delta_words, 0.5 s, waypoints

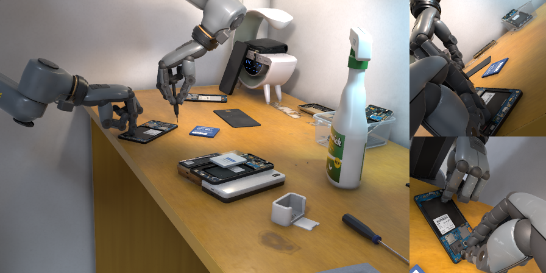R -53 306 1155, 0 100 0, -100 0 4, 0, tips 19 39 123, 24 54 124, 6 55 124, -14 43 56. L -142 361 1089, 43 88 22, -77 48 -41, 0, tips 23 -44 81, 23 -38 119, 6 -44 75, -13 -40 67. Base. Camera 377, 1 32 95, 100 -4 0

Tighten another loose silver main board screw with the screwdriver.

R left 4 down 5 away 2 tipaway 0t499514495i500494498m500488494r500500500 L left 1 down 7 away 2 tipleft 1t500500499i500503499m500500501r500500500 B500500500
